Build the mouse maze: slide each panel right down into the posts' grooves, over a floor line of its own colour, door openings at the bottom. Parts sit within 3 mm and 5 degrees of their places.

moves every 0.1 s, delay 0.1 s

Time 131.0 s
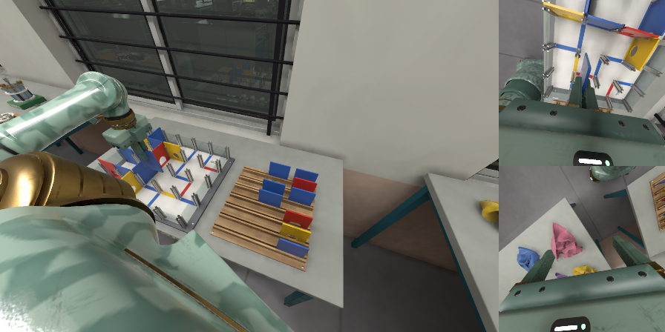C548 R634537227499600500424499565110e578514257 L414599351502600500535499594003e381556287 E541548

L472499502e499502493
L482499501e500502497
L491500500
hold
hold
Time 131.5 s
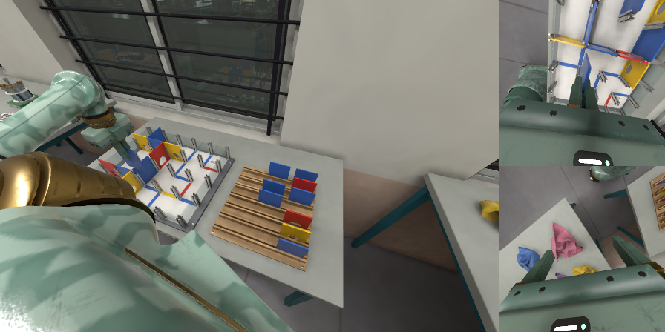C548 R634537227499600500424499565110e578514257 L401600352502600501535499594003e380558283 E541548

hold
L499503500
L497508500500500501500
L498515500
L499520500e503512498
L500522500e504515498
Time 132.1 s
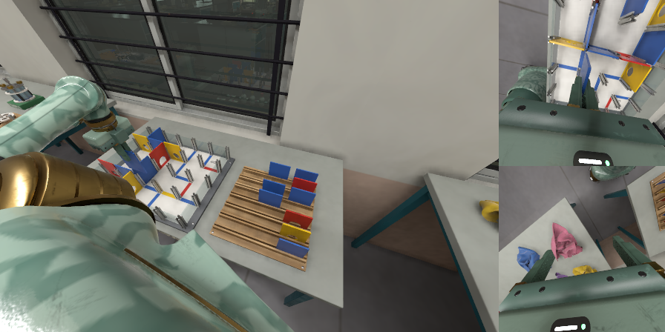C548 R634537227499600500424499565110e578514257 L400604353501600500535500594003e381560283 E541548

L499522500e504514498
L499521500e504513497
L500521499e505514498
L500525499e506516498
L500530500e507518497
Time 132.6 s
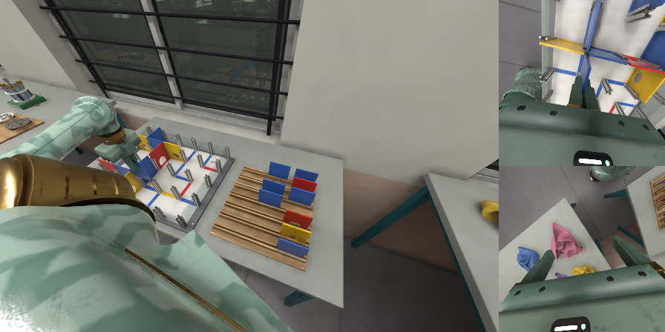C548 R634537227499600500424499565110e578514257 L400615353501600500535499594003e383567282 E541548

L500530500e507516498
L500527499e507515498
L500520499e506512498
L500513500e504508499
L500506500
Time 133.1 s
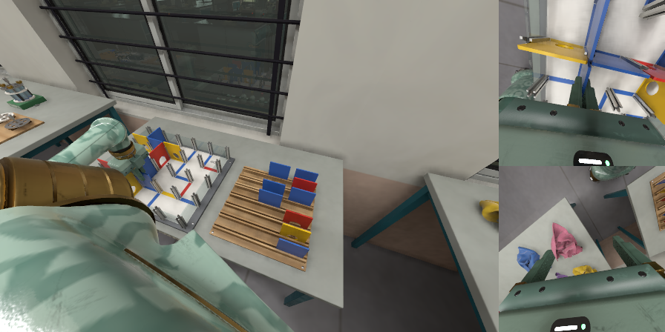C548 R634537227499600500424499565110e578514257 L400630353500600500535500594003e387575281 E541548

hold
hold
L500501499500500500525
hold
hold
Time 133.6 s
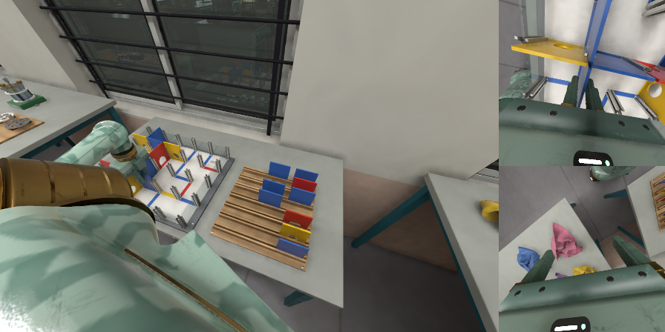C548 R634537227499600500424499565110e578514257 L400632353501600501535499594027e387576281 E541548

hold
L500494500
L499484500
L499475500e494487502
L500468500e493484503
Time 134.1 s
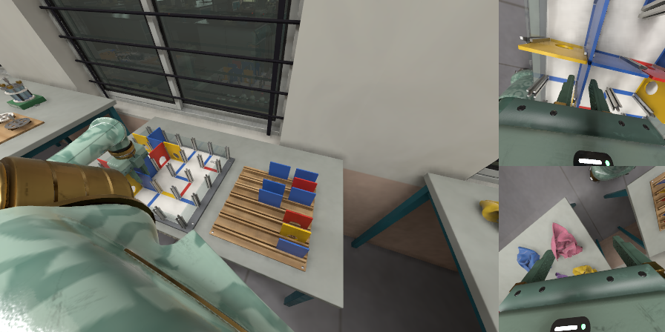C548 R634537227499600500424499565110e578514257 L400628353500600501535499594028e386574281 E541548

L503468500e493483504
L508474500e494484505
L517483501e497488509
L526493503e499491512
L537499504e501492517
